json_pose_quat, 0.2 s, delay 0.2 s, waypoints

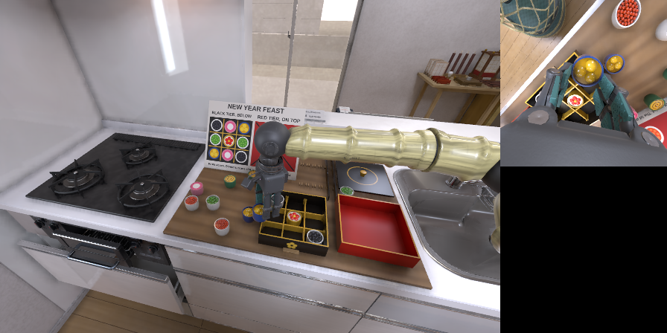R 596 18 146, 0 1 -100, 91 42 0, 49. Base. Camera 136 10 652, 78 10 -61, 13 -99 0
{"arm": {"position": [0.596, 0.018, 0.146], "rotation": [0.002, -0.536, -0.844, -0.003], "gripper": 0.049}, "base": [0.000, 0.000, 0.000]}

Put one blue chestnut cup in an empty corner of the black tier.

{"arm": {"position": [0.598, -0.018, 0.125], "rotation": [0.000, -0.437, -0.899, -0.002], "gripper": 0.048}}
